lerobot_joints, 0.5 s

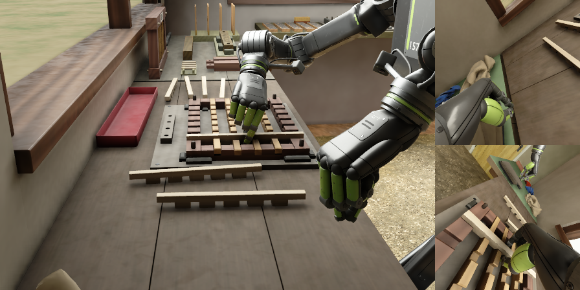R joints 45 45 -51 115 70 -61 -30, 448 -91 26, 26 5 -96, 17 98 10, 7, tips 15 31 124, 15 61 126, 7 45 63, -10 43 56, -22 42 51. L joints 98 84 -102 121 64 -58 45, 444 357 85, -1 -1 -100, -100 -1 1, 0, tips 14 -38 123, 19 -49 125, 6 -44 68, -10 -41 60, -21 -40 55. Torso joints 372. Base. Camera 706 835 378, -19 -91 -36, -98 20 -1
{"right_j1.pos": 44.6, "right_j2.pos": 44.8, "right_j3.pos": -50.5, "right_j4.pos": 114.5, "right_j5.pos": 70.2, "right_j6.pos": -60.8, "right_j7.pos": -30.3, "right_grip.pos": 7, "right_thumb_x.pos": 14.8, "right_thumb_y.pos": 31.4, "right_thumb_z.pos": 123.8, "right_index_x.pos": 15.3, "right_index_y.pos": 61.2, "right_index_z.pos": 125.8, "right_middle_x.pos": 6.7, "right_middle_y.pos": 45.0, "right_middle_z.pos": 62.7, "right_ring_x.pos": -9.9, "right_ring_y.pos": 43.1, "right_ring_z.pos": 55.8, "right_little_x.pos": -21.8, "right_little_y.pos": 41.8, "right_little_z.pos": 51.0, "left_j1.pos": 98.4, "left_j2.pos": 83.6, "left_j3.pos": -102.2, "left_j4.pos": 120.6, "left_j5.pos": 64.2, "left_j6.pos": -58.1, "left_j7.pos": 45.4, "left_grip.pos": 0, "left_thumb_x.pos": 13.7, "left_thumb_y.pos": -38.2, "left_thumb_z.pos": 123.0, "left_index_x.pos": 18.9, "left_index_y.pos": -48.9, "left_index_z.pos": 124.9, "left_middle_x.pos": 6.2, "left_middle_y.pos": -43.8, "left_middle_z.pos": 68.5, "left_ring_x.pos": -9.9, "left_ring_y.pos": -41.1, "left_ring_z.pos": 60.3, "left_little_x.pos": -21.4, "left_little_y.pos": -40.2, "left_little_z.pos": 54.7, "t1.pos": 371.9, "forward.pos": 0.0, "left.pos": 0.0, "turn_left.pos": 0.0}

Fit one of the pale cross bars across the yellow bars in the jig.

{"right_j1.pos": 50.5, "right_j2.pos": 42.1, "right_j3.pos": -50.2, "right_j4.pos": 111.3, "right_j5.pos": 76.2, "right_j6.pos": -68.3, "right_j7.pos": -27.8, "right_grip.pos": 14, "right_thumb_x.pos": 14.8, "right_thumb_y.pos": 26.2, "right_thumb_z.pos": 124.9, "right_index_x.pos": 15.2, "right_index_y.pos": 67.6, "right_index_z.pos": 125.7, "right_middle_x.pos": 5.7, "right_middle_y.pos": 43.1, "right_middle_z.pos": 73.3, "right_ring_x.pos": -9.8, "right_ring_y.pos": 41.0, "right_ring_z.pos": 64.6, "right_little_x.pos": -21.0, "right_little_y.pos": 39.0, "right_little_z.pos": 58.2, "left_j1.pos": 98.4, "left_j2.pos": 83.6, "left_j3.pos": -102.3, "left_j4.pos": 120.5, "left_j5.pos": 64.2, "left_j6.pos": -58.0, "left_j7.pos": 45.3, "left_grip.pos": 0, "left_thumb_x.pos": 14.7, "left_thumb_y.pos": -42.3, "left_thumb_z.pos": 122.1, "left_index_x.pos": 18.9, "left_index_y.pos": -50.9, "left_index_z.pos": 124.9, "left_middle_x.pos": 6.1, "left_middle_y.pos": -43.8, "left_middle_z.pos": 68.4, "left_ring_x.pos": -10.0, "left_ring_y.pos": -41.2, "left_ring_z.pos": 60.3, "left_little_x.pos": -21.0, "left_little_y.pos": -40.3, "left_little_z.pos": 54.5, "t1.pos": 372.0, "forward.pos": 0.0, "left.pos": -0.1, "turn_left.pos": 0.0}
